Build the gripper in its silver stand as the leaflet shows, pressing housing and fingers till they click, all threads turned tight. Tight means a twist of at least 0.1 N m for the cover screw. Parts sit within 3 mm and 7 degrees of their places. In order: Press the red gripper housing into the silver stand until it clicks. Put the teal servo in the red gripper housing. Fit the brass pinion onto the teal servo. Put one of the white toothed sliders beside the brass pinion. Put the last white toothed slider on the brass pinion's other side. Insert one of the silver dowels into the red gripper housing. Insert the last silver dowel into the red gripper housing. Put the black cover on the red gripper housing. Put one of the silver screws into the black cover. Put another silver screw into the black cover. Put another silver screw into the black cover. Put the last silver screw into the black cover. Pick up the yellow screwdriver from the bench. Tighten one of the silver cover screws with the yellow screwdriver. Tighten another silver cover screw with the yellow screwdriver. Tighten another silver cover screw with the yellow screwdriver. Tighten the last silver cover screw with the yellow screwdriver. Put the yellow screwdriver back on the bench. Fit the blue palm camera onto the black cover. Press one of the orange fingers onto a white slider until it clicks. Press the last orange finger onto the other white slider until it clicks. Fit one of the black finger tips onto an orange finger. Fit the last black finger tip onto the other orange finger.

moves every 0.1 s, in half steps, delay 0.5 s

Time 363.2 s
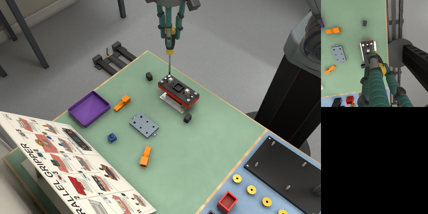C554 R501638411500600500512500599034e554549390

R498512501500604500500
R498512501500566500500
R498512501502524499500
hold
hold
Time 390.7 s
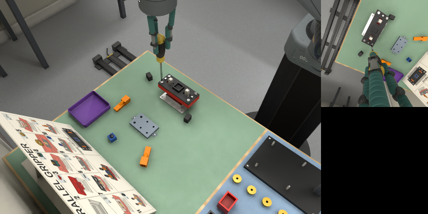C554 R493639404501600501548501412030e548556386

R500492504500406500500
R497496503500386500500
R495498504500384500500
R494498507500384500500
R494496507499384503500
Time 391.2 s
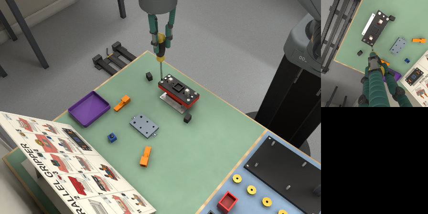C554 R494638405500600500557500418030e548555387

R494496507498384501500
R494498507500382500500
R494498507500382500500
R494498507498382501500
R496498506498384501500
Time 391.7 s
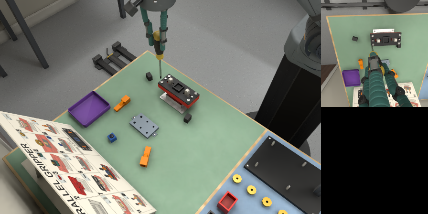C554 R493637406501600501600499508030e547553388

R498498505501392502500
R501498502500432500500
R500500500500476500500
R500500500500496500500
hold
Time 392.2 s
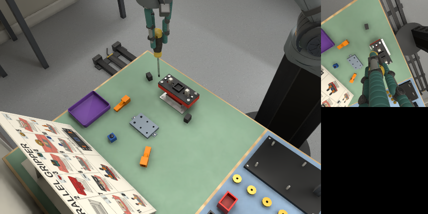C554 R491637407500600500539500592030e546550391

hold
R506502493e507506491
R513502486
R517504480500502500500
R516504482
R509508490502502499500
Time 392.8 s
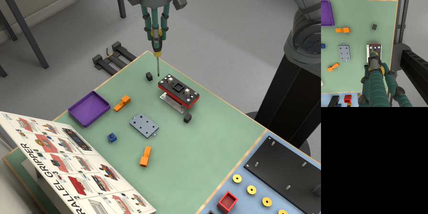C554 R491636408500600500499500600030e545549392

R503512497
R499516498
R498516501498508501500
R500510500498550501500
R499510498500592500500
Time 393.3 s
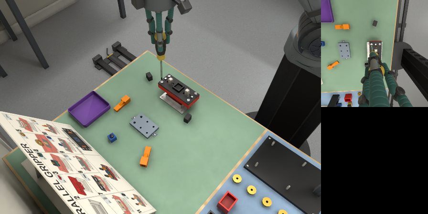C554 R494637404500600500500500600030e549549389

R497510497501614497500
R497510499499618498500
R500510500500618500500
R500510500500620500500
R497510499499618498500
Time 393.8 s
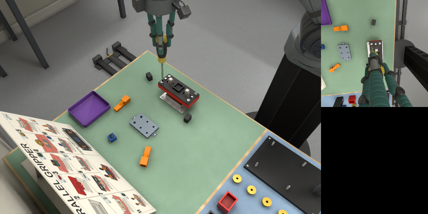C554 R495640404500600500515500599030e548549388

R499504498499618498500
R499504498499618498500
R500504500500618500500
R500504500500618500500
R500504500499612498500
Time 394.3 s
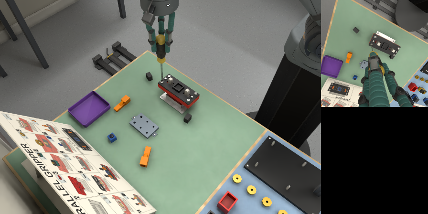C554 R494640404500600501594500534030e548552387

R500504500499570498500
R500504500500526500500
hold
hold
R500500500499494498500
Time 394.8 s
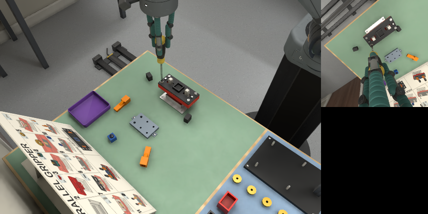C554 R494640404500600500574500433030e548554387

R500496500499480498500
R500494500500442500500e502500499
R501496497500404500500
R501498497501386502500
R500500500501382502500
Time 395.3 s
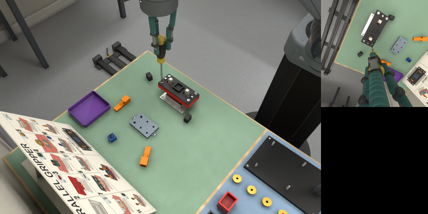C554 R494640404500600500549500413030e548554387

R500500500500382500500
R502498499500382500500
R502498499498382501500
R501500502498382501500
R501500502500380500500
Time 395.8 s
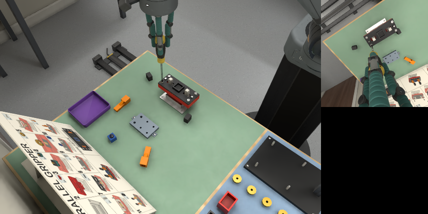C554 R494640404500600501591500458030e548553387

R501500502500380500500
R502500499500382500500
R502500499500382500500
R502500499500382500500
R501500502500380500500e497498503
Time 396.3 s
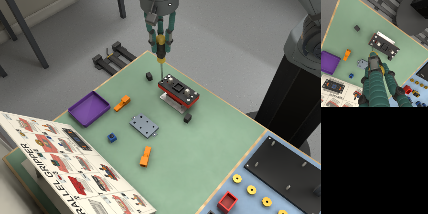C554 R494640404500600500578500562030e548550388

R499500503500380500500
R501500502500380500500
R501500502500380500500
R499500503502382499500
R499500503502382499500
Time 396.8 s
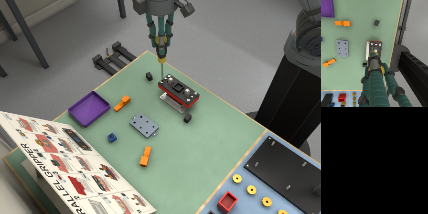C554 R494640404500600500480500598030e548548389

R499500503502382499500
R499502503503380501500
R501506502503396501500
R500508500500480500500
R500510500500570500500
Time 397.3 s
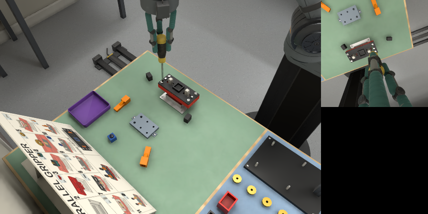C554 R494640404500600499403501525030e547546391

R499510498499614498500
R501510497502622499500e503512486
R502510499502622499500e503514486
R502510499502622499500e502512488
R500510500501624497500e501510491
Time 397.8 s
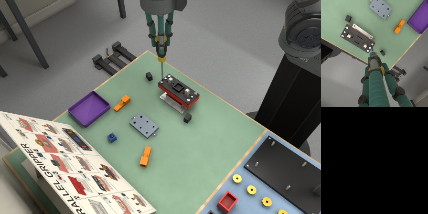C554 R494640405500600500415500447030e547545393

R500510500501624497500e499510492
R501510502501624497500e501512493
R503510501501624497500
R503510501501624497500
R502510499503624497500
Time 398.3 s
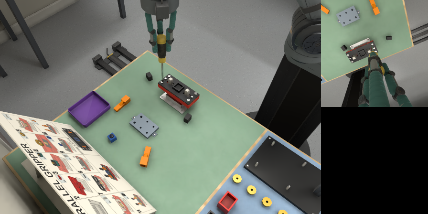C554 R494640404500600500413500549030e548547390

R500510500502622495500
R502510499500622496500
R503510501501624497500
R503510501501624497500
R502510499500624496500
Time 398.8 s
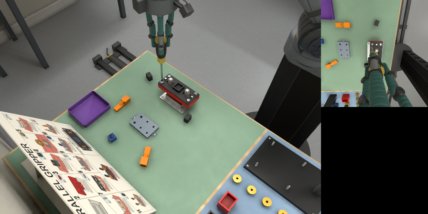C554 R494640404499600499507501600030e548549389

R502510499500624496500
R502510499498624496500
R502510499499624498500
R502510499498622496500
R502510499498616496500
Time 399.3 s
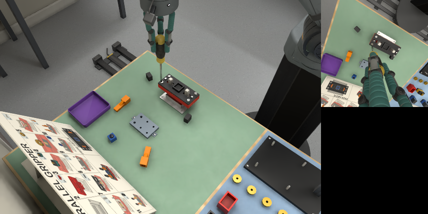C554 R494640404499600500593501538030e549551388

R502510499499574498500
hold
R501510497499506498500
hold
R502508499
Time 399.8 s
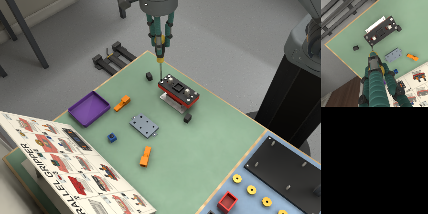C554 R494640404500600501574501433030e548554387

R502496499499496498500
R501484502499482498500
R497484503499444498500
R499492503500406500500e498498501
R497498503500388500500
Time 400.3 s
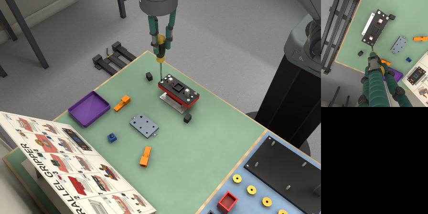C554 R494640404500600501550501413030e548554387

R497498503498384501500
R494498507498384501500
R495498509498384501500
R494498507499384503500
R496498506499384503500
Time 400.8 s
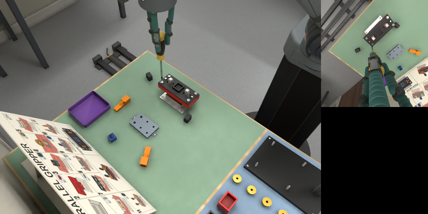C554 R493637405501600501579499439030e548553387

R496498506500382500500
R497498508500384500500
R498498505500384500500
R500498504500392500500
R499498503500430500500
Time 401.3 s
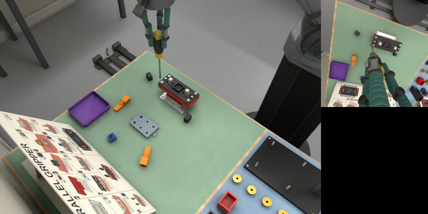C554 R492637406500600500591500541030e547551389

R498500501
hold
R502500499500500500500
hold
hold
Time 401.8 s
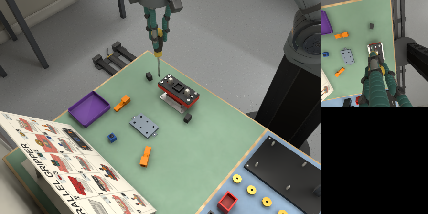C554 R491637408500600500508500600030e546549392

R506500493
R509502485500502500500
R513502479
R511504480500504500500
R508510488
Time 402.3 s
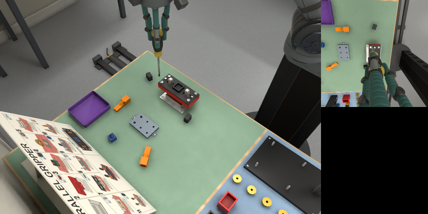C554 R491637408500600500497500600030e546548392

R503514497
R500516500500502500500
R498516501500508500500
R500510500500546500500
R500510500500586500500
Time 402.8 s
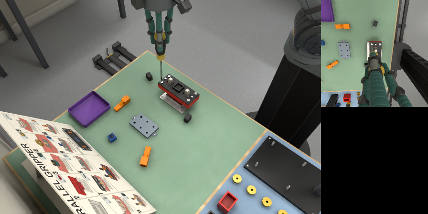C554 R494637404500600500498500600030e548547390

R498510501499608498500
R497510499499604498500e498516494
R500510500499566498500e499518494
R502510499502524499500e500506496
Re499500498
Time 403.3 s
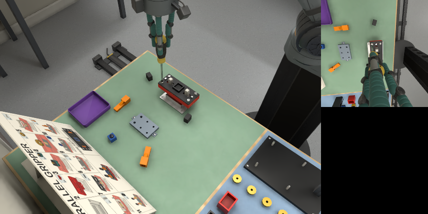C554 R494640404500600500513500599030e548548389

hold
R498510501499508498500
R500510500499546498500
R500510500499586498500
R500510500499608498500
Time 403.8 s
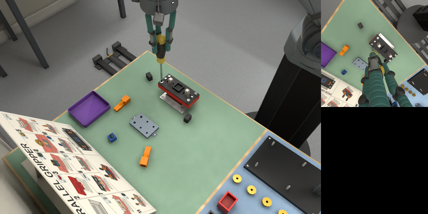C554 R494640404499600500573500569030e548550388

R500510500501604497500
R500510500501566497500
hold
hold
R500510500499502498500
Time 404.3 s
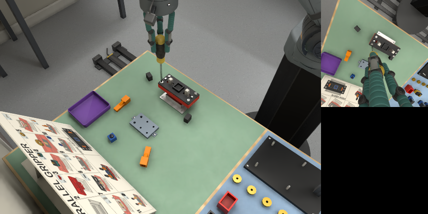C554 R494640404500600500591500542030e548551388

hold
R500508500
R500496500501492497500
R501484502500480500500
R497482503500446500500
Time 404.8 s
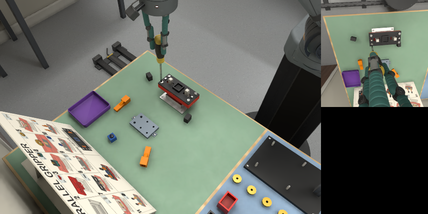C554 R494640404500600500600500494030e548552388

R498490505500412500500
R494496507500396500500
R491498510498394501500
R492496512498394501500
R493496514500394500500
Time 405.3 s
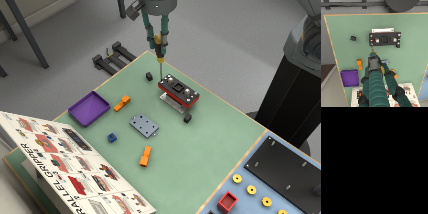C554 R493639404500600501600500500030e548551388

R493498509500394500500
R496498506500400500500
R499500503500436500500
R501500502
hold
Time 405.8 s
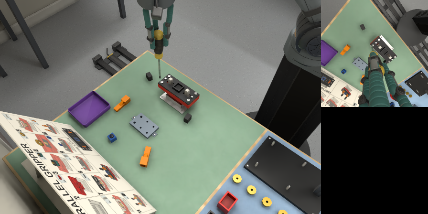C554 R492637406500600500562500579030e546549391

hold
R505500491
R511502485e513500484
R514502481
R513504479
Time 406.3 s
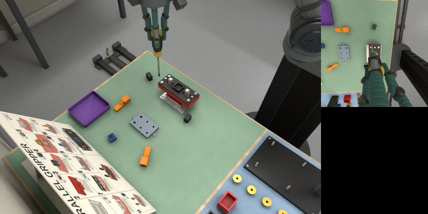C554 R491637408501600500498500600030e545548393

R508510488500500500500
R503516497
R500516500
R498516501500508500500
R500510500500546500500
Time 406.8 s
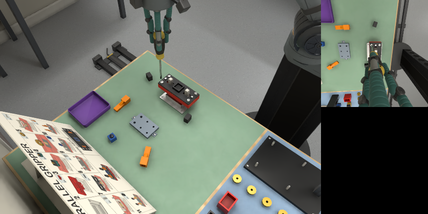C554 R493637405500600500499500600030e547548390

R500510500500586500500
R497510499500606500500
R497510499499604498500
R500510500500566500500
R500510500500526500500
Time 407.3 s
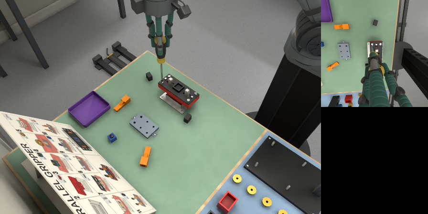C554 R494640404500600500505500600030e547548389

hold
hold
R500510500499546498500
R500510500499592498500
R499510498499610498500
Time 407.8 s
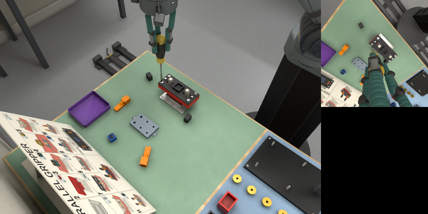C554 R494640404500600500572500570030e547550388

R499510498501602497500
R499510498499566498500
R500510500500526500500
hold
hold
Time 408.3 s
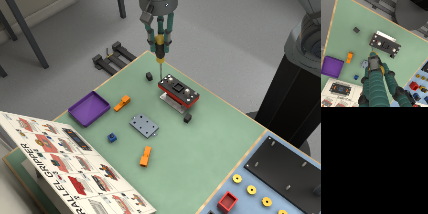C554 R493640404500600500594500533030e547550388

R500494500499494498500
R501482502499482498500
R498482505500448500500
R498490505500412500500
R494496507500396500500
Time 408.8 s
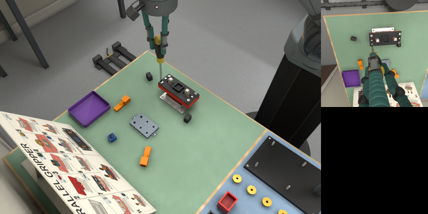C554 R493640404500600501600500495030e548551388

R491498510500394500500
R492498512498394501500e494500511
R493496514498394501500
R496498510500392500500
R497500508501398502500
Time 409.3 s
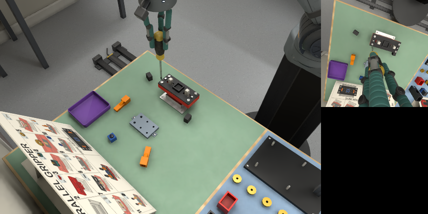C554 R493637405500600501591499541030e547550389

R497500503500438500500
R498498501500478500500
R500500500500496500500
hold
hold
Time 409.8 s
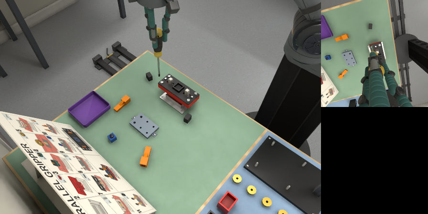C554 R491637408500600500516500599030e546549392

R508500492
R513502486500502500500
R516502482
R515504483500502500500
R508508488
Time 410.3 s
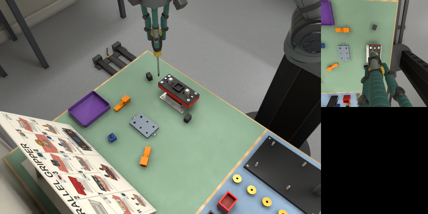C554 R491637408500600500497500600030e545548392

R503514497499502498500
R500518500
R498516501500508500500
R500510500500546500500
R500510500500588500500
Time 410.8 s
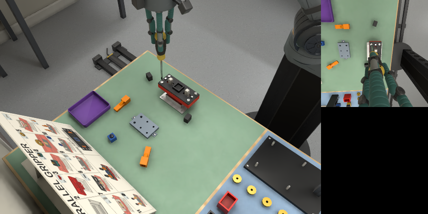C554 R494637404500600500499500600030e548547390

R497510499502606499500
R498510501502602499500
R498510501502566499500
R499510503500526500500
hold
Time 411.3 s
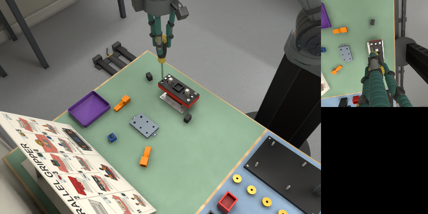C554 R494640404500600500522500598030e547548390

hold
R500510500502546499500
R498508501502592499500
R499508503502610499500
R499508503502604499500
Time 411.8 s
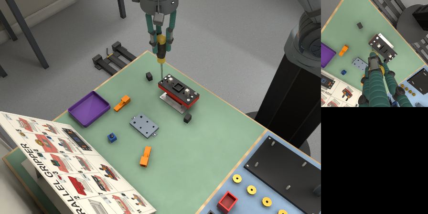C554 R494640404500600499573500568030e547549389

R500504500500566500500
R500504500500524500500
hold
hold
R500500500500494500500
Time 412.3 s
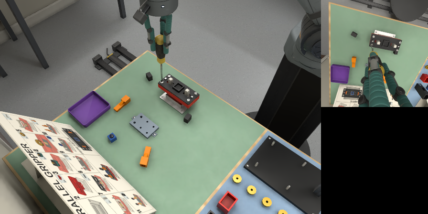C554 R494640404500600500599500513030e548550389

R500496500500482500500
R500496500500444500500
R500496500500406500500e502500499
R500498500500388500500
R502498499500384500500
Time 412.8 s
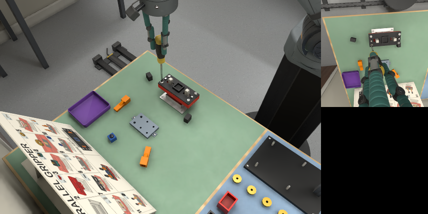C554 R494640404500600500600500494030e548551388

R502500499500384500500
R500500500498384501500
R500502500498384501500
R501504502500400500500
R502506499500480500500
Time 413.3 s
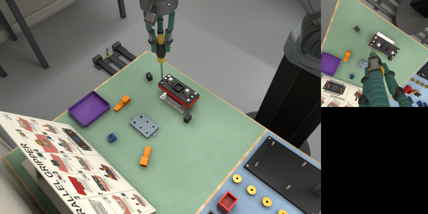C554 R494640404500600500580499560030e548550388

R500508500500564500500
R499508498501606497500
R497510499499614498500
R498510501499616498500
R502504499499616498500
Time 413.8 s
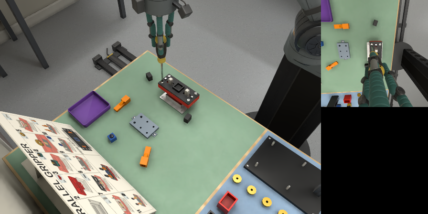C554 R494640404500600500497500600030e548548390

R502504499500614500500
R500504500499608498500
R500504500499570498500
R500506500500528500500
hold
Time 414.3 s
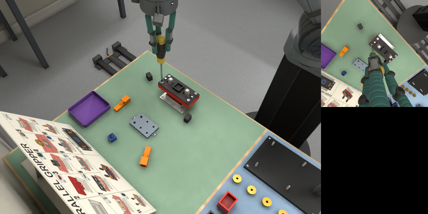C554 R494641404500600500579500561030e547550389

hold
R498506501499544498500
R498506501499588498500
R500506500500608500500
R500506500502600499500
